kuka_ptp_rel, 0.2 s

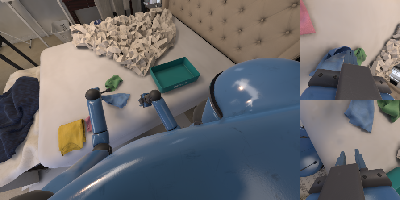R joints -4 -12 124 16 -87 -75, 440 -127 100, 41 30 -86, 91 -20 36, 31. L joints -12 15 98 -11 -77 91, 638 145 134, 60 7 -80, 79 -20 58, 1. Torso joints 586. Base. Camera 88 -29 809, 42 -22 -88, -45 -89 0

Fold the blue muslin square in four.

R: PTP_REL {A1 -2.38, A2 2.34, A3 -1.78, A4 -1.54, A5 -1.84, A6 0.79}
L: GRIP(0.0)
